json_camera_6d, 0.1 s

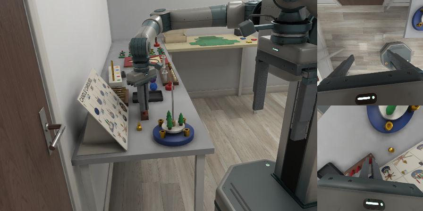R -61 9 1143, 4 90 42, -65 35 -68, 10. L 254 26 583, 4 90 42, -22 -40 89, 128. Base. Camera 541, -4 -91 -42
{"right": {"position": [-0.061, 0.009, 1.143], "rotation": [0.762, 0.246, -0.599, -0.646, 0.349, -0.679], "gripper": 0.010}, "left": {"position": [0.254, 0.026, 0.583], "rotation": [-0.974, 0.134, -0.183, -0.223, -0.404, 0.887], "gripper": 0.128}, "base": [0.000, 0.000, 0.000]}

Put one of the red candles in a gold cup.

{"right": {"position": [-0.062, -0.018, 1.130], "rotation": [0.762, 0.246, -0.599, -0.646, 0.348, -0.679], "gripper": 0.006}, "left": {"position": [0.254, 0.026, 0.583], "rotation": [-0.974, 0.133, -0.184, -0.223, -0.403, 0.888], "gripper": 0.128}, "base": [0.000, 0.000, 0.000]}
